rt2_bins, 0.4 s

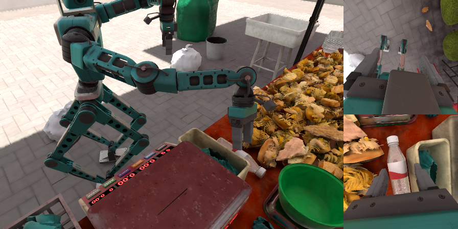R 568 -582 796, -1 -42 -91, -80 -54 26, 61. L 408 -40 912, 0 0 -100, 0 -100 0, 94. Camera 259 -1013 1289, 14 77 -62, 98 -17 0

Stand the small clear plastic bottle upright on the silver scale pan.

0 130 128 122 128 128 128 90 128 128 128 128 128 128 0
